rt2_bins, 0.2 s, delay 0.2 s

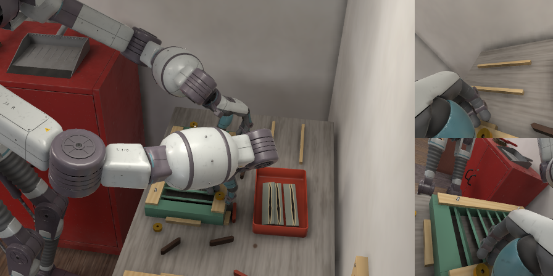R 749 -63 69, 0 -1 -100, -81 59 0, 42, tips 21 27 153, 33 89 155, 10 89 154. L 731 195 68, 0 0 -100, -66 -75 0, 43, tips 21 -26 153, 34 -90 154, 9 -89 155. Base. Camera 986 -1156 1167, -19 76 -63, 97 24 -1

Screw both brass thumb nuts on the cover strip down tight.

0 127 129 127 128 128 128 167 128 128 128 128 126 128 128 126 128 126 129 127 128 128 128 167 128 127 128 128 128 128 128 130 128 128 128 128
